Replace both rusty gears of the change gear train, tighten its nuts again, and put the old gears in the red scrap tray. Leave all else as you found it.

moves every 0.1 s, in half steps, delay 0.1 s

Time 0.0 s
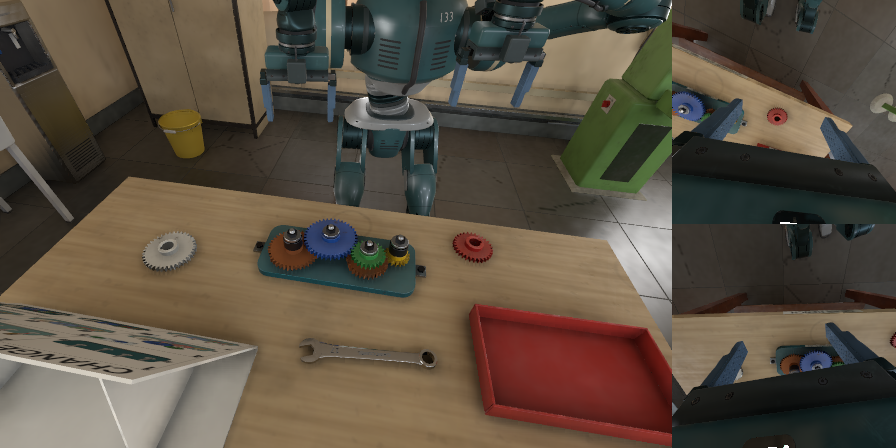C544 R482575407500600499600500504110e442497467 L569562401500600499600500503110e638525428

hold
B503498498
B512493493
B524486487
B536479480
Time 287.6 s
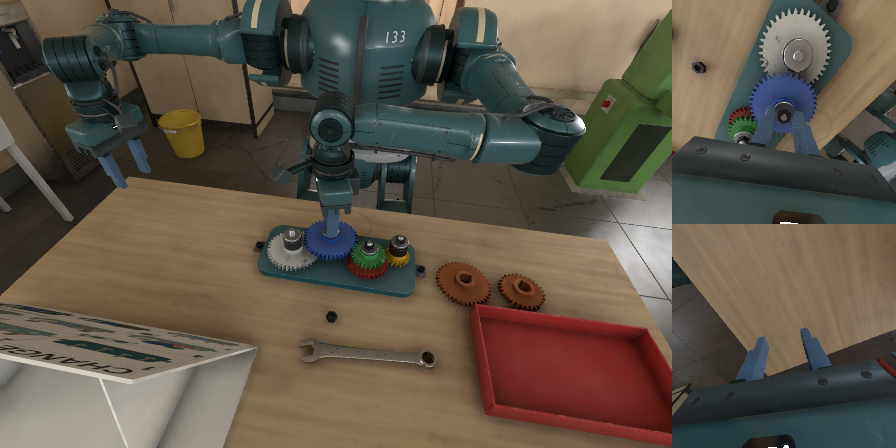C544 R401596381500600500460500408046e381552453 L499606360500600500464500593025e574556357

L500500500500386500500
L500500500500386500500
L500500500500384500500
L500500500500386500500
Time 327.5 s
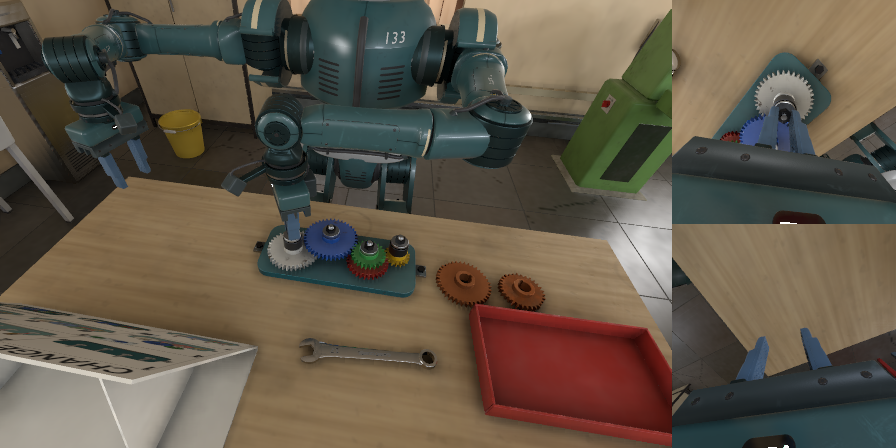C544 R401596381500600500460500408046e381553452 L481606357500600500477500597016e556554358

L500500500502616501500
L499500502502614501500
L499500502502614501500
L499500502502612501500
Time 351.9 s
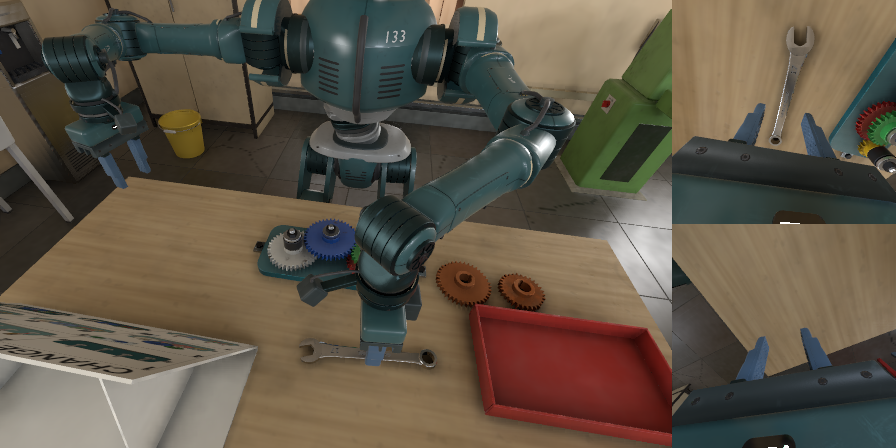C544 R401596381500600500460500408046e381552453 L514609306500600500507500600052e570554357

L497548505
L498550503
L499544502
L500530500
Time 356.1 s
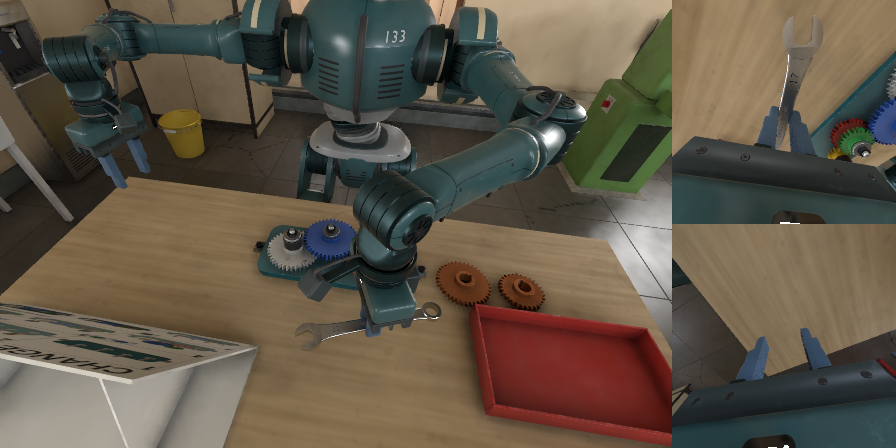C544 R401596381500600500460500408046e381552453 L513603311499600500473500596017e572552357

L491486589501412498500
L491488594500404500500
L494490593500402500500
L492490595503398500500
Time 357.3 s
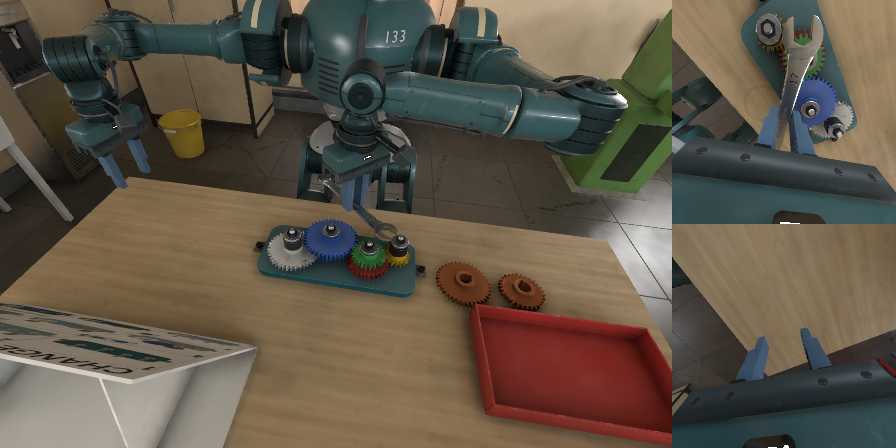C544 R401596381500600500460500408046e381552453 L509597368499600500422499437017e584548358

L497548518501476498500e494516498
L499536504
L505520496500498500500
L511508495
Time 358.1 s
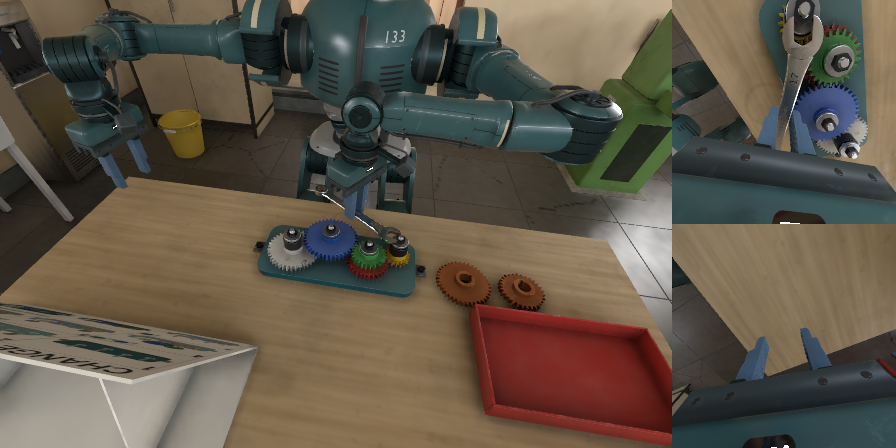C544 R401596381500600500460500408046e381552453 L510606372499600501430500429017e585552358

L516500499498510499500
L515500496500508497500
L512500494500504497500
hold
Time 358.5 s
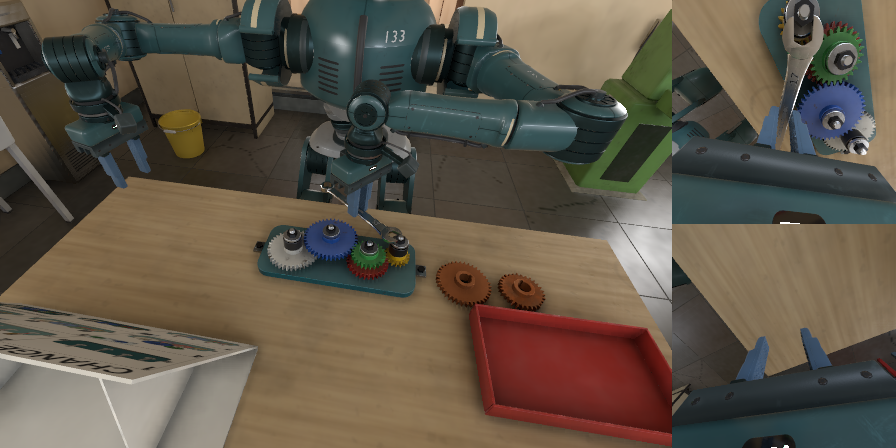C544 R401596382500600500460500408046e381552453 L512606373499600501425500434017e587552358

hold
L506502487498492496500
L506504485498488496500
L507504483
L510502485500498497500
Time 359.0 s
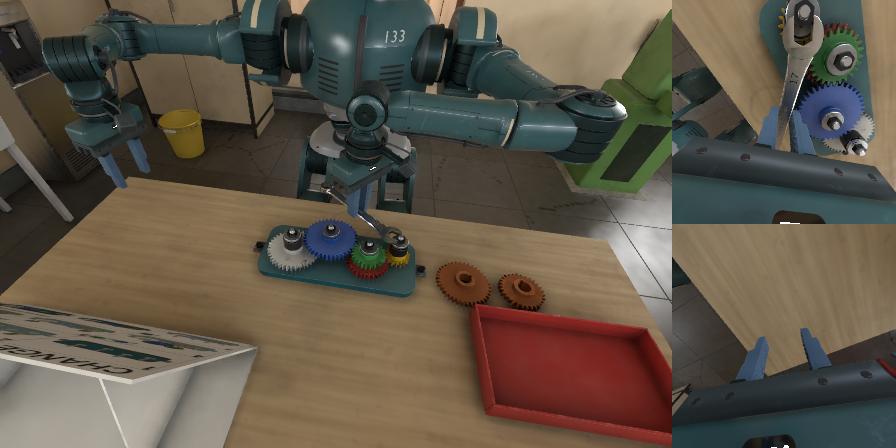C544 R401596381500600500460500408046e381552453 L512606373499600501426500432017e587552358

L516502491498504499500
L518502498497510498500
L518502495498510496500
L515502493498510496500
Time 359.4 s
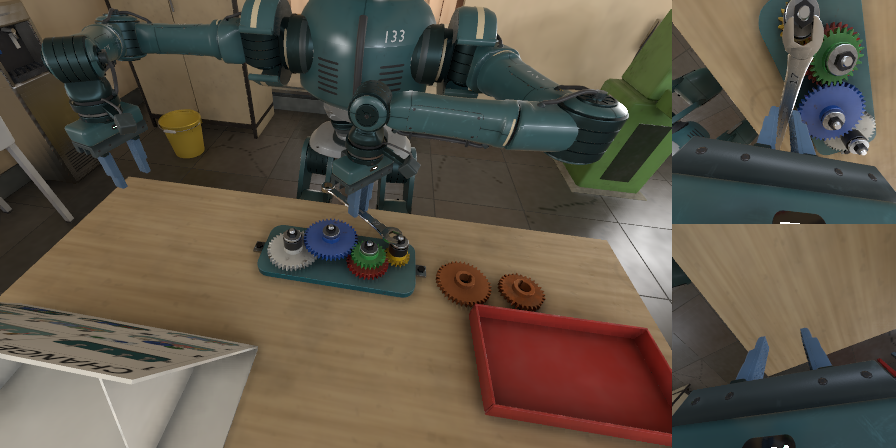C544 R401596381500600500460500408046e381552453 L513606373499600501424499435017e588552359

L512500496498508499500
L511500498498506499500
L498500499500498500500
L489500495498488499500
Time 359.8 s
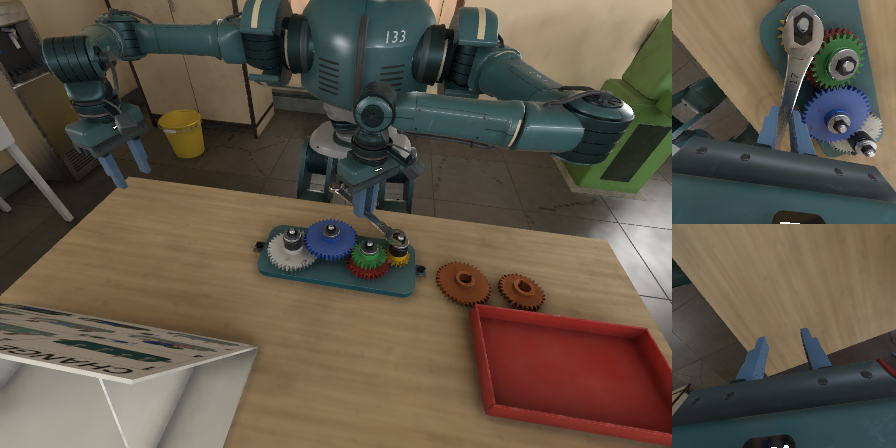C544 R401596381500600500460500408046e381552452 L515607373500600500420500439017e590552359

L489500495
L494498498500496500500
hold
hold
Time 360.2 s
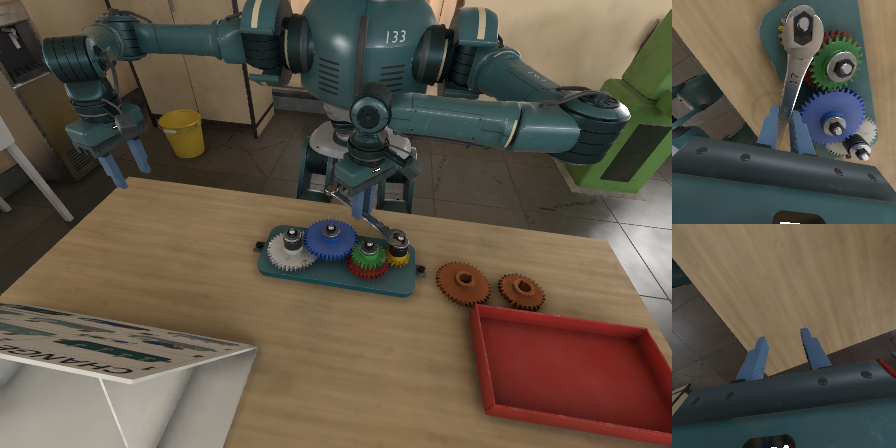C544 R401596381500600500460500408046e381552452 L514607372500600500424500435017e588552359

L501496498
L506496499502504501500
L510498500500506500500
L513500499498510499500
L514500505500516500500
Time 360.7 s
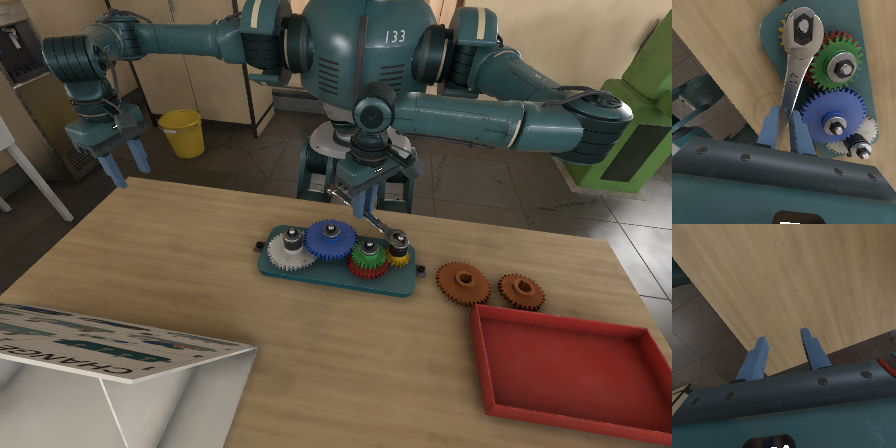C544 R401596381500600500460500408046e381552453 L515607372500600500423500437017e589552359

L515498510500522500500
L520498514500530500500
L524498514500536500500
L527500514500540500500
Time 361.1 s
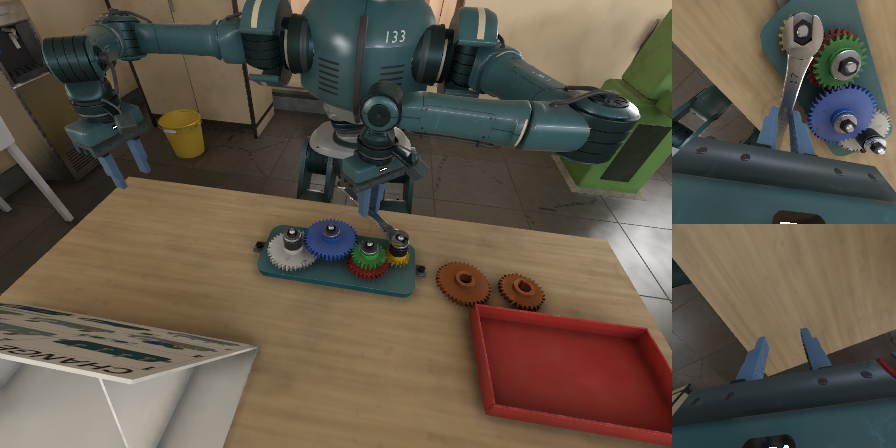C544 R401596381500600500460500408046e381552453 L518607374500600500414500449017e593552360

L530500513500540500500
L531500512500540500500
L532498510500540500500
L531498507500540500500
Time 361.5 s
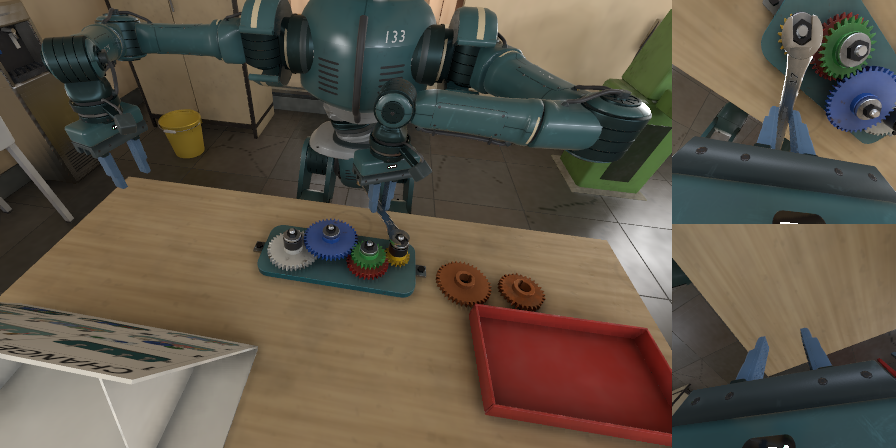C544 R401596381500600500460500408046e381552453 L524607376499600500404500473017e598552361

L533500506501542498500
L534500504501542498500
L536500501501542498500e535492517
L536500498500542497500
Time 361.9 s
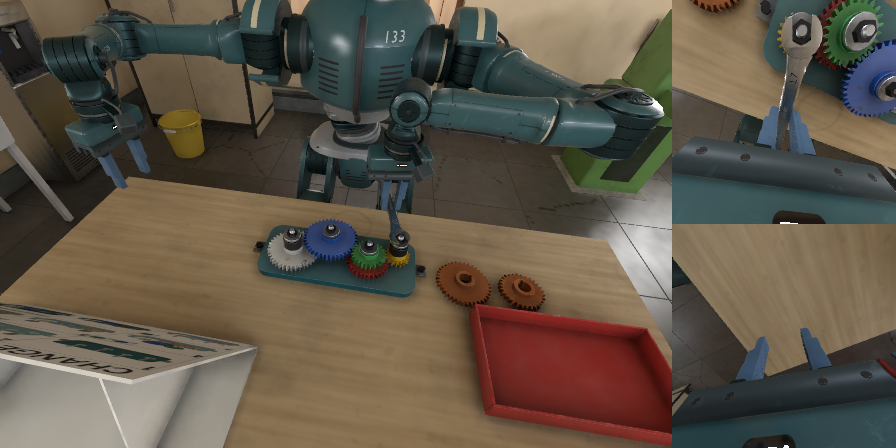C544 R401596381500600500460500408046e381552453 L530607377499600500400499500017e605553364

L536500498498542499500
L531500495498538499500
L526500494500530497500
L518500495500520497500
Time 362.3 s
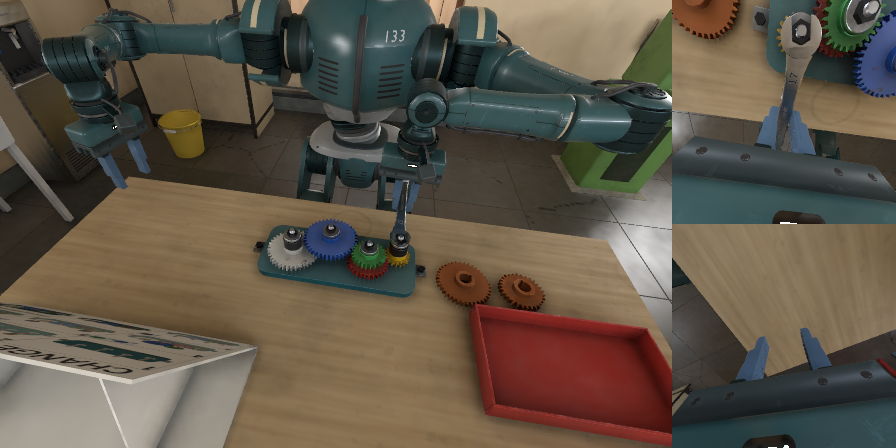C544 R401596381500600500460500408046e381552453 L535607377499600500403499525017e611552368

hold
hold
hold
L500500500500496497500
L493500503500488497500
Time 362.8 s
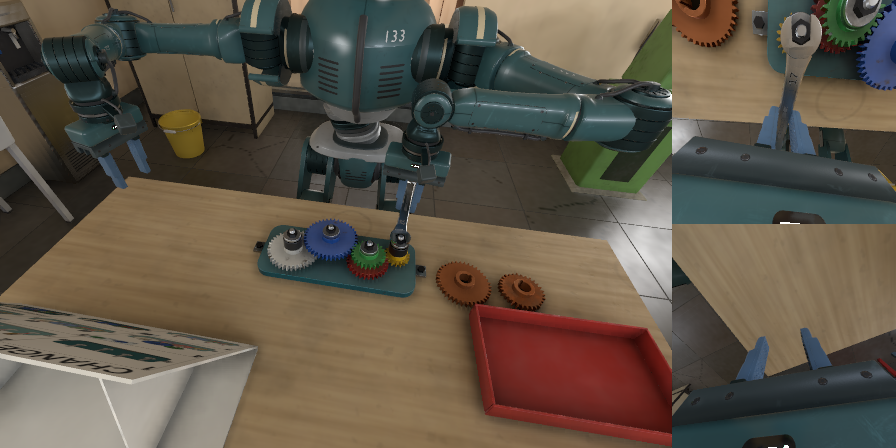C544 R401596381500600500460500408046e381552453 L537607377499600500405499531017e612552368

L489500505500486497500
L491498509501490498500
L495498514500494500500
L498498520
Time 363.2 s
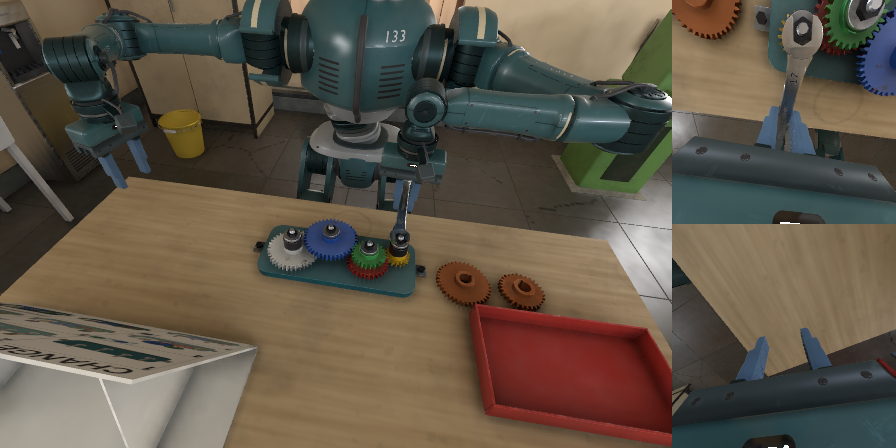C544 R401596381500600500460500408046e381552452 L535607378501600500403501523017e610552367

L498496523
L498490520
L498474513502498501500
L495460504502494501500
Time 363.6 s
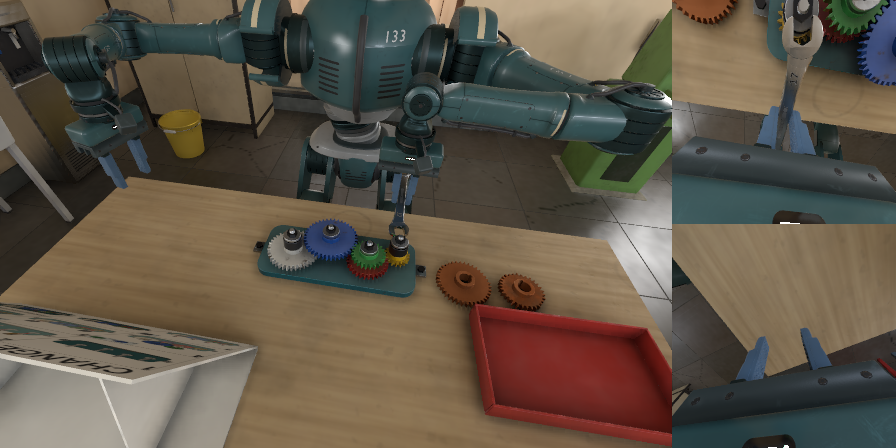C544 R401596381500600500460500408046e381552453 L535606382500600500403500523017e609552366

L477454494500484500500
L458458487500472500500
L431474481500458500500
L412490475500448500500e411480470
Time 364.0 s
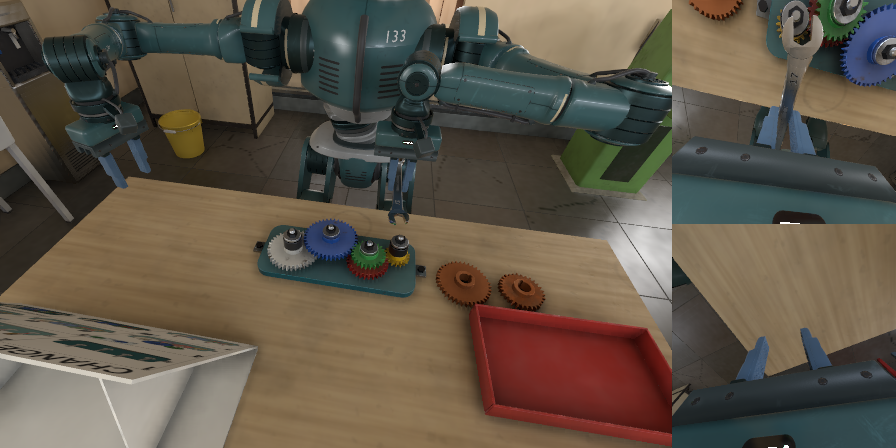C544 R401596381500600500460500408046e381552453 L529596381500600500400500507017e600546362

L402498473500442500500
L400500472499440502500
L410504476497446500500
L426512480498456499500
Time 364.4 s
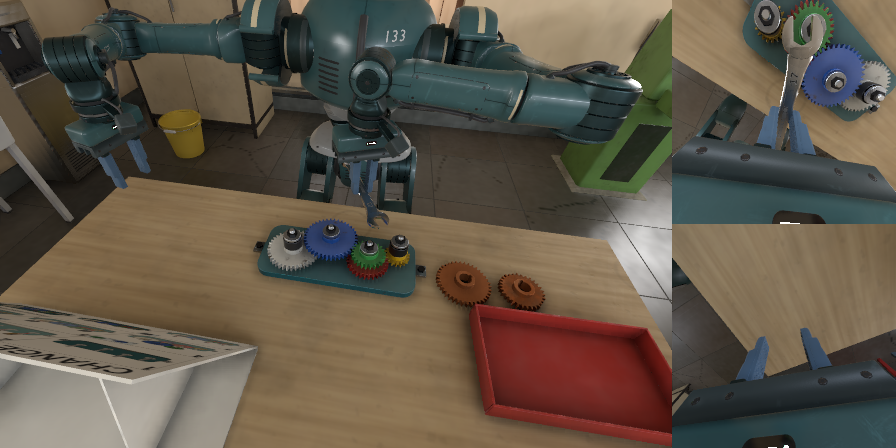C544 R401596381500600500460500408046e381552453 L511596376500600501405500470017e584544358

L449530486500466500500
L470548491499476502500
L488546496499488502500
L498534499
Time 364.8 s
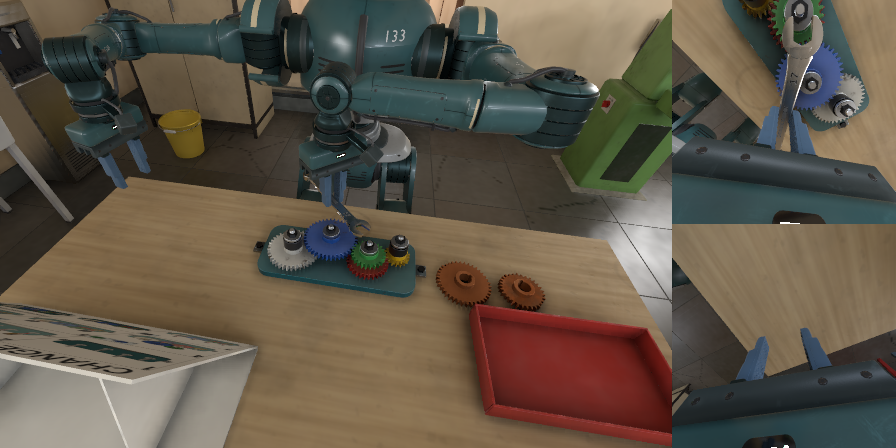C544 R401596381500600500460500408046e381552453 L499602373500600500416500446017e573546357

L505518496
L510506492
L513500495500504500500
L514498498500508500500
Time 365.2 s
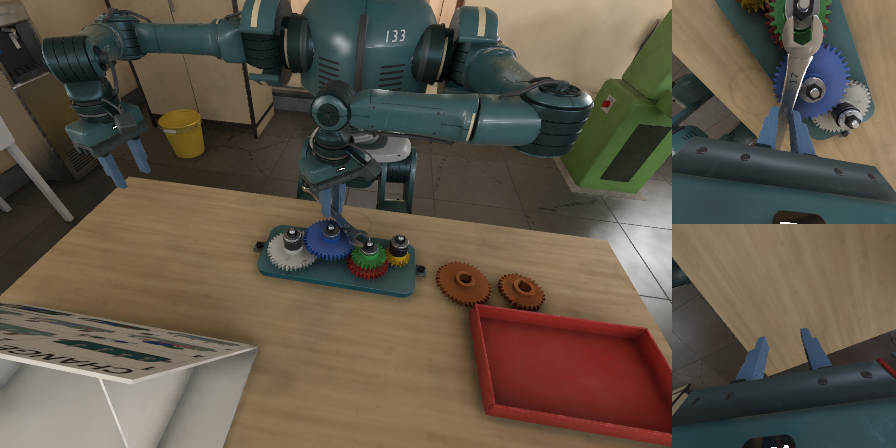C544 R401596381500600500460500408046e381552453 L499607372500600500416500445017e573548357

L513498502500510500500
L513498502500510500500
L512500501500508500500
L508500499500506500500
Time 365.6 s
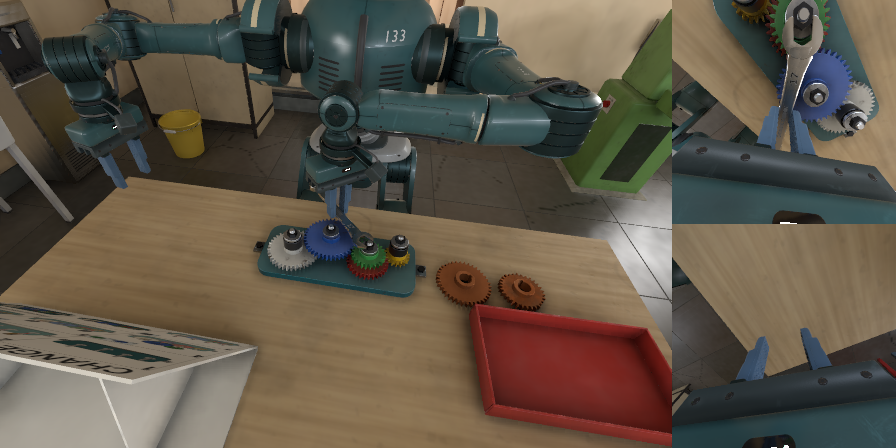C544 R401596381500600500460500408046e381552453 L503607372500600500412500452017e577549357

hold
hold
hold
L505498496500504500500
L511498495500506500500
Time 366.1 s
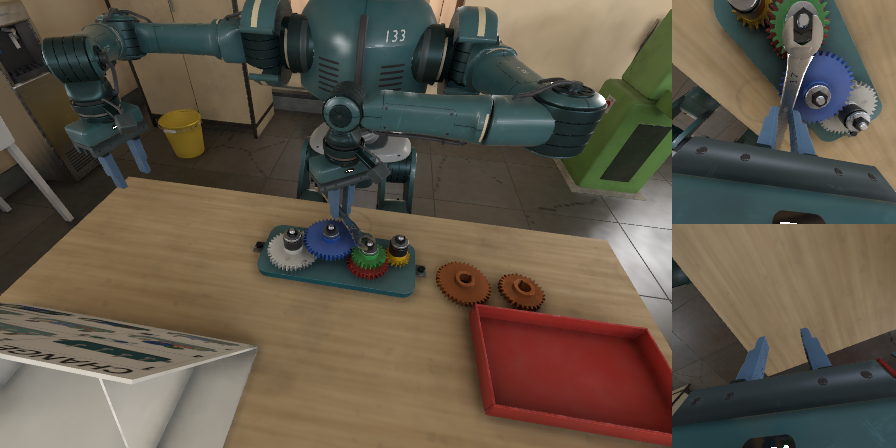C544 R401596381500600500460500408046e381552453 L503607372500600500411500454017e578549357

L513498495500508500500
L511500498500510500500
L512500504500516500500
L518500505501524498500
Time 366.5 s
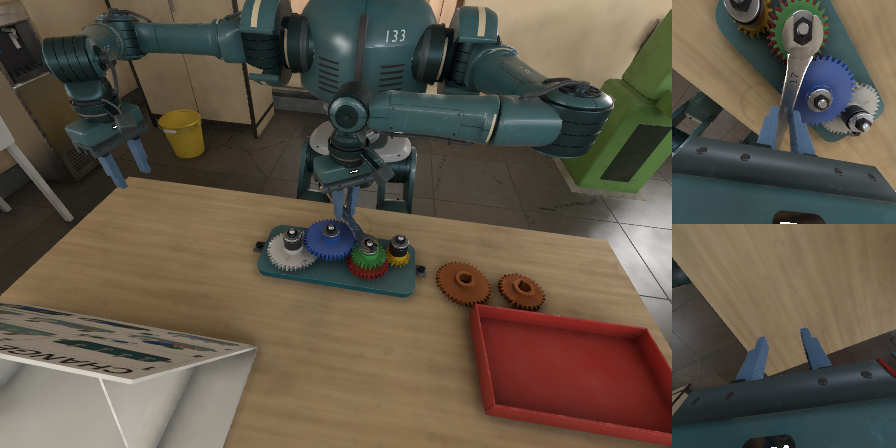C544 R401596381500600500460500408046e381552453 L506607371499600500409499459017e581549357

L525500506501532498500
L530500506500538500500
L533500506498540499500
L534500504500540497500
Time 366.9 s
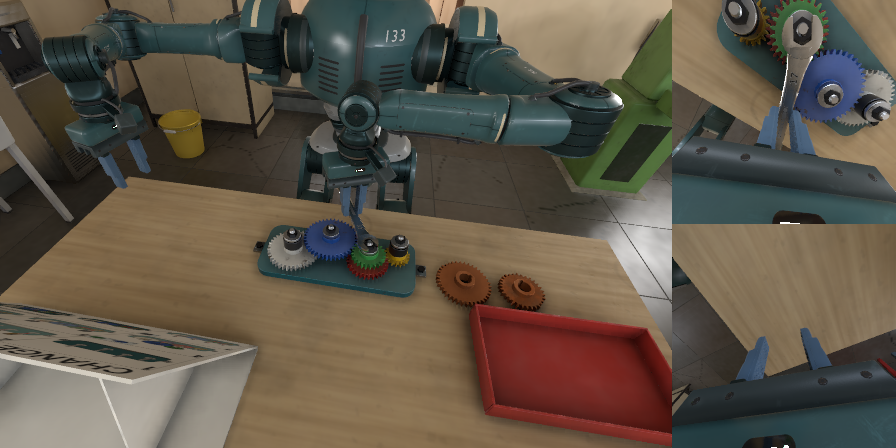C544 R401596381500600500460500408046e381552453 L510607373499600500403499477017e584549358

L533500501500540497500
L534500500500540497500
L535500495500542497500
L536500494498542499500
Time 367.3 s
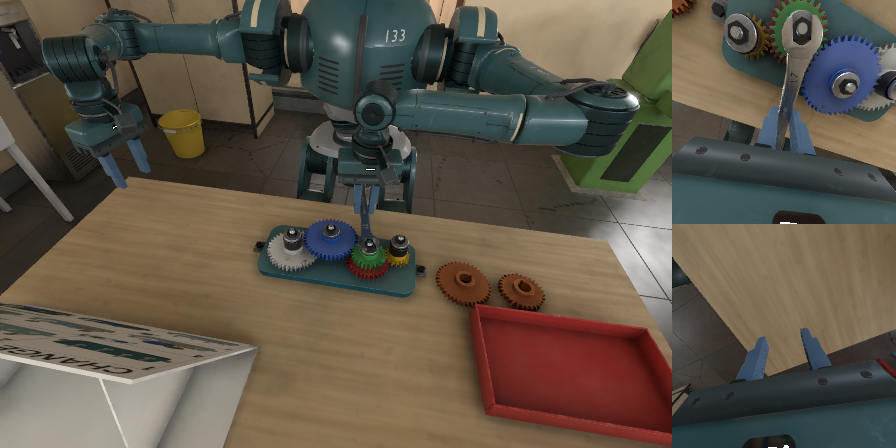C544 R401596381500600500460500408046e381552453 L517607374499600500400499507017e592549360

L535500492498542499500
L534500490498542499500
L534500487500542497500
L533500484500542497500
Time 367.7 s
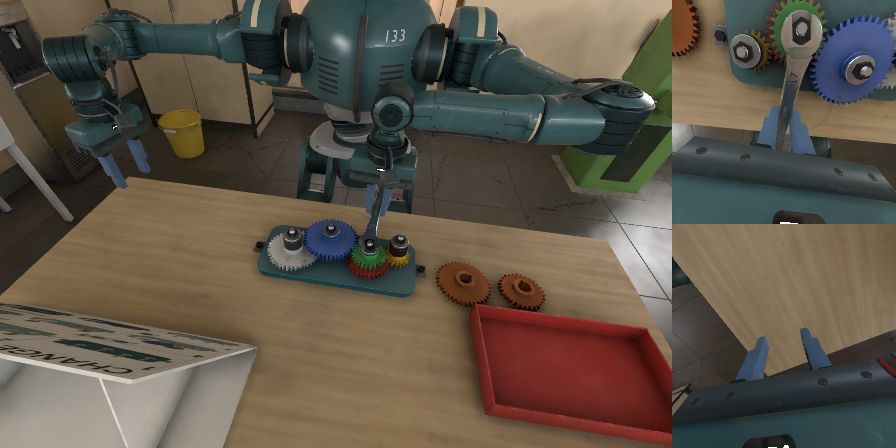C544 R401596381500600500460500408046e381552453 L523607373499600500406499533017e599550362

L530500485500538497500e529496511
L525500486498532499500e525494510
L516500487498522499500e513494506
hold
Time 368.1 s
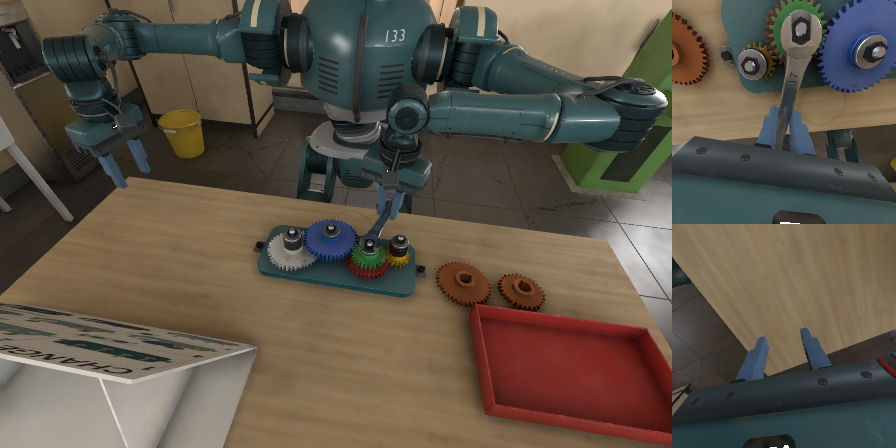C544 R401596381500600500460500408046e381552453 L527607371499600500415499552017e603549364

hold
hold
L500500497500496497500
L493500500500488497500
L489500505498486499500
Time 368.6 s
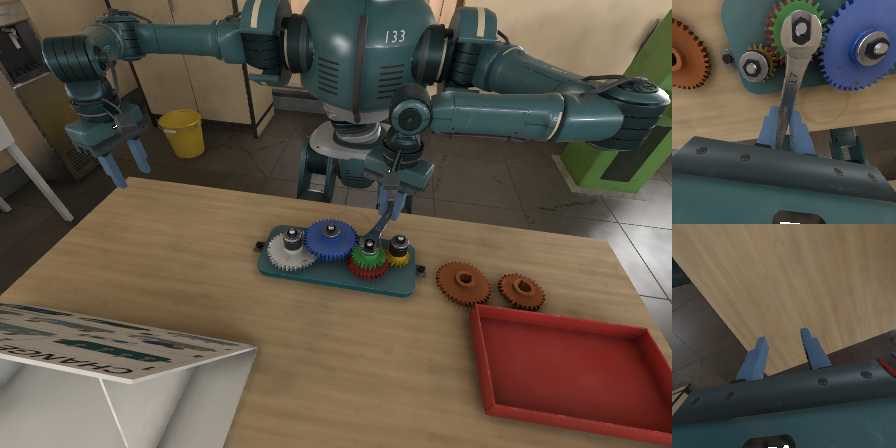C544 R401596381500600500460500408046e381552453 L527607371500600501415499552017e603549363

L493500510500490500500
L500498517
L502498521
L504496522
